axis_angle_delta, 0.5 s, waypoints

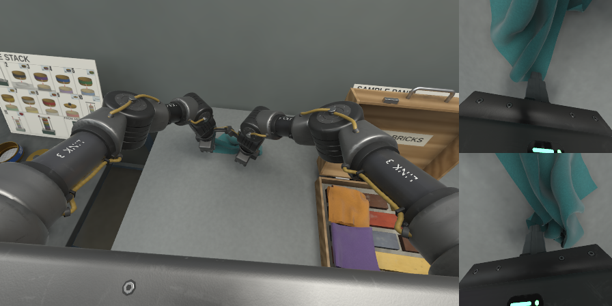R 587 -24 16, 22 6 -97, 89 -41 18, 0. L 632 113 15, 19 -9 -98, -98 6 -20, 0. Base. Head 4 57. Camera 119 4 778, 54 4 -84, 7 -100 0

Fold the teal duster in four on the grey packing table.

right position: -2.2 -1.5 -0.4; rotation: -0.20 0.02 0.98 6.4
left position: -2.8 2.0 -0.5; rotation: -0.10 0.98 0.14 0.2
base: 0.0 0.0 0.0
head: 0.1 0.1
